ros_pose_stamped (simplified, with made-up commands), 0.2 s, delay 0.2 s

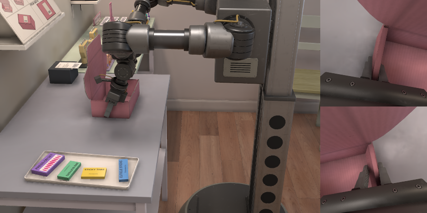R 562 -132 45, 45 -3 -89, -2 -100 3, 24. L 552 91 21, 39 1 -92, -1 -100 -1, 9. Base. Camera 149 1578 798, 11 -89 -44, -99 -12 -2
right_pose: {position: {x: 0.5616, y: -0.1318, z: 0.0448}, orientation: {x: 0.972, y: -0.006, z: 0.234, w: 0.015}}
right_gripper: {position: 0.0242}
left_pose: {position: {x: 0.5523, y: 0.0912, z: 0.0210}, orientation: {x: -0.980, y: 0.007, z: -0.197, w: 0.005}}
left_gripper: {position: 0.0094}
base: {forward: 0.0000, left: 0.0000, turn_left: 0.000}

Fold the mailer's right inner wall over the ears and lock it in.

right_pose: {position: {x: 0.5560, y: -0.1381, z: 0.0290}, orientation: {x: 0.978, y: 0.000, z: 0.208, w: 0.003}}
right_gripper: {position: 0.0113}
left_pose: {position: {x: 0.5546, y: 0.0929, z: 0.0128}, orientation: {x: -0.978, y: 0.004, z: -0.208, w: 0.014}}
left_gripper: {position: 0.0083}
base: {forward: -0.0001, left: 0.0000, turn_left: 0.000}
